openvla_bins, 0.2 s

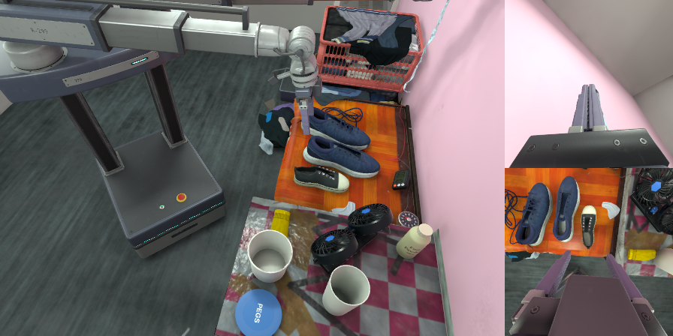R 163 -137 882, 21 63 75, -25 77 -58, 70. L 523 -581 653, 3 -22 -97, -91 40 -12, 1. Camera 912, -1 -61 -80

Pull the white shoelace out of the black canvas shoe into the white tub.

128 128 127 128 128 128 223 127 129 128 128 128 128 1
